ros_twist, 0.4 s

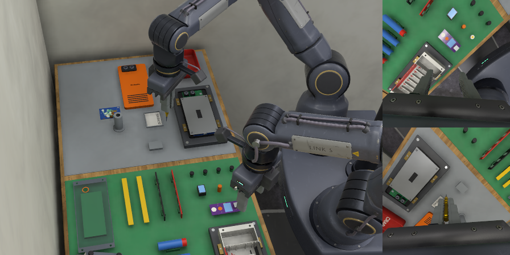R 485 -105 113, 0 0 -100, 54 84 0, 7. L 311 178 121, 0 0 -100, -68 -73 0, 54. Base. Camera 512 827 1069, -7 -67 -74, -100 5 4

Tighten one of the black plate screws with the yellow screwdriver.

right_twist: {linear: {x: -0.142, y: 0.027, z: -0.033}, angular: {x: 0.01, y: 0.00, z: 1.34}}
right_gripper: {position: 0.004}
left_twist: {linear: {x: 0.000, y: 0.000, z: 0.000}, angular: {x: 0.00, y: 0.00, z: 0.00}}
left_gripper: {position: 0.054}
cmd_vel: {linear: {x: 0.000, y: 0.000}, angular: {z: 0.000}}
